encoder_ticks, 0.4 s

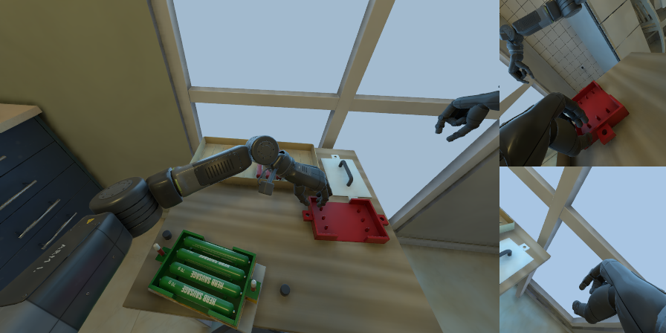R joints 130 70 -110 59 103 -67 -14, 557 -597 990, 0 1 -100, 100 1 0, 11, tips 15 28 125, 15 66 126, 6 44 74, -10 40 66, -21 39 60. L joints 82 3 -76 76 105 -54 -44, 440 -209 848, -8 -30 -95, 23 92 -31, 17, tips 15 -31 124, 21 -63 125, 4 -63 126, -13 -63 122, -28 -66 109. Torso joints 187. Base. Head -3 35. Camera 160 -9 1273, 71 -5 -70, -6 -100 1
3524,2849,799,2716,3217,1283,1885,11,15,28,125,15,66,126,6,44,74,-10,40,66,-21,39,60,2978,2080,1188,2912,3243,1430,1548,17,15,-31,124,21,-63,125,4,-63,126,-13,-63,122,-28,-66,109,187,0,0,2048,2009,2448

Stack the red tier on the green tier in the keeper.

3524,2849,799,2716,3217,1282,1885,11,15,28,125,15,65,125,6,43,74,-10,40,66,-21,39,59,2956,2078,1181,2905,3231,1440,1530,17,15,-31,124,21,-63,125,4,-62,126,-12,-64,122,-28,-65,109,187,0,0,2048,2010,2447
